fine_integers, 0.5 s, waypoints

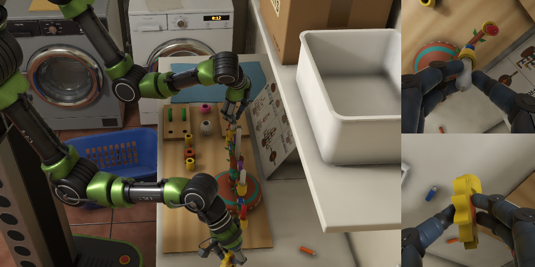R 653 -298 172, 9 13 -99, -82 58 0, 11, tips 0 -16 146, 12 11 146, -12 14 146. L 605 188 245, -6 -1 -100, 60 80 -4, 7, tips 0 11 145, 12 -13 146, -12 -12 146. Base. Camera 707 -1022 1233, -13 74 -66, 99 17 0
65292,-29762,17160,-13791,26602,1062,1105,0,-1557,14588,1152,1104,14633,-1151,1412,14565,60500,18800,24480,-9695,-29260,395,656,0,1102,14524,1151,-1299,14643,-1152,-1229,14588,0,0,0

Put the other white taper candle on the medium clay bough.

65300,-29780,17192,-13790,26600,1065,0,0,618,13603,1151,-337,14025,-1152,-328,13832,60511,18832,24575,-9692,-29264,396,3738,0,2993,14534,1151,-3076,14653,-1151,-3092,14597,-1,4,1
